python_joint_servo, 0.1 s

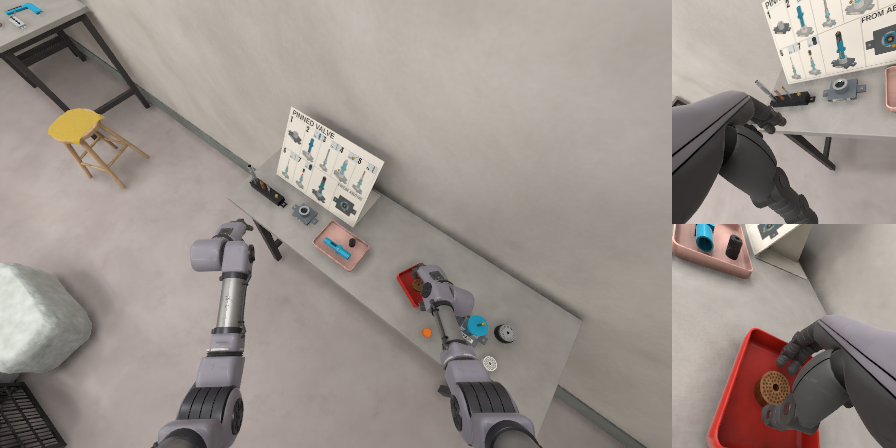R joints 13 6 46 28 -25 -32, 480 -304 38, 0 0 -100, 98 18 0, 47, tips 15 15 124, 23 77 126, 5 76 125, -12 42 57, -28 40 52. L joints 15 -1 76 -1 -54 0, 571 262 217, 0 0 -100, -100 0 0, 96, tips 15 12 123, 26 -105 124, 5 -106 125, -16 -106 122, -40 -102 103. Torso joints 741. Base. Camera 223 -2 1033, 45 -2 -89, -4 -100 0
right.servo_j([0.228, 0.099, 0.804, 0.489, -0.431, -0.556])
right.gripper.move(0.047)
right.move_thumb(0.015, 0.015, 0.124)
right.move_index(0.023, 0.077, 0.126)
right.move_middle(0.005, 0.076, 0.125)
right.move_ring(-0.012, 0.042, 0.057)
right.move_little(-0.028, 0.040, 0.052)
left.servo_j([0.258, -0.019, 1.325, -0.021, -0.938, 0.006])
left.gripper.move(0.096)
left.move_thumb(0.015, 0.012, 0.123)
left.move_index(0.026, -0.105, 0.124)
left.move_middle(0.005, -0.106, 0.125)
left.move_ring(-0.016, -0.106, 0.122)
left.move_little(-0.040, -0.102, 0.103)
torso.move(0.741)
base.move(0.000, 0.000, 0.000)

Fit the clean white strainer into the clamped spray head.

right.servo_j([0.105, 0.097, 1.075, 0.294, -0.549, -0.295])
right.gripper.move(0.060)
right.move_thumb(0.015, 0.009, 0.124)
right.move_index(0.024, 0.084, 0.126)
right.move_middle(0.005, 0.084, 0.125)
right.move_ring(-0.012, 0.040, 0.063)
right.move_little(-0.027, 0.038, 0.057)
left.servo_j([0.257, -0.019, 1.326, -0.022, -0.937, 0.006])
